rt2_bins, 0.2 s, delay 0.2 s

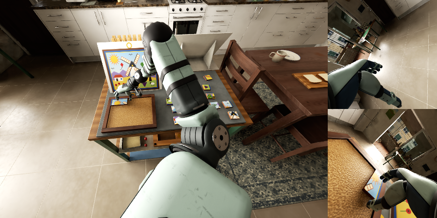R 559 -265 55, 15 14 -98, 75 63 20, 62, tips 13 2 104, 20 76 105, 6 76 105, -8 34 52. L 454 379 260, 0 0 -100, -99 -15 0, 81, tips 13 10 103, 18 -89 104, 3 -89 105, -11 -90 102. Base. Head -53 55. Camera 98 -57 576, 34 -46 -82, -80 -60 0

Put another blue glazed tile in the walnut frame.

0 101 95 130 128 130 80 60 128 128 128 128 128 128 128 128 128 128 128 128 128 128 128 128 128 128 0 128 128 128 128 128 128 128 128 128 128 128 128 128 128 128 128 128
